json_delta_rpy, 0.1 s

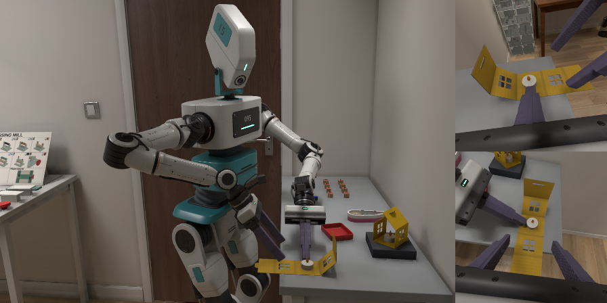R 422 -312 885, 55 25 -80, 41 -91 0, 97. L 479 -247 838, 31 -72 -62, -92 -40 0, 0. Base. Camera 857 -1247 1416, -53 82 -23, 84 54 -4

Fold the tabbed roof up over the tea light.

{"right": {"position": {"x": -13.8, "y": -6.3, "z": -11.4}, "rotation": {"roll": 0.1, "pitch": -0.2, "yaw": 0.0}}}
